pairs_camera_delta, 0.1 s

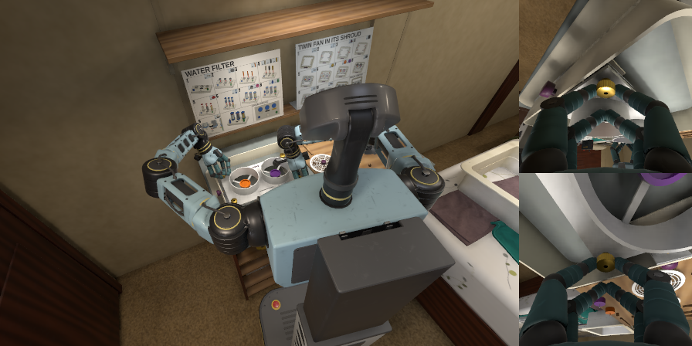R 182 14 1025, 39 65 66, 2 -72 70, 17, tips 19 -16 130, 19 17 131, -19 7 127, -19 -5 127. L -149 2 1060, 50 71 51, 33 -69 64, 17, tips 19 17 131, 19 -16 130, -19 -6 127, -19 6 127. Base. Camera 828, -6 -69 -72

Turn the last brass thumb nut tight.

R: position x=-2 y=+6 z=-6 rotation rx=+2.4 ry=+23.6 rz=+25.7 grip=-15 thumb thumb_x=+0 thumb_y=+13 thumb_z=-5 index index_x=+0 index_y=-20 index_z=-8 middle middle_x=+0 middle_y=-9 middle_z=-4 ring ring_x=+0 ring_y=+9 ring_z=-4 | L: position x=-4 y=+4 z=-4 rotation rx=+1.8 ry=+21.9 rz=+23.2 grip=-15 thumb thumb_x=+0 thumb_y=-14 thumb_z=-5 index index_x=+0 index_y=+19 index_z=-8 middle middle_x=+0 middle_y=+8 middle_z=-5 ring ring_x=+0 ring_y=-9 ring_z=-4 | base forward=+0 left=+0 turn_left=+0.0
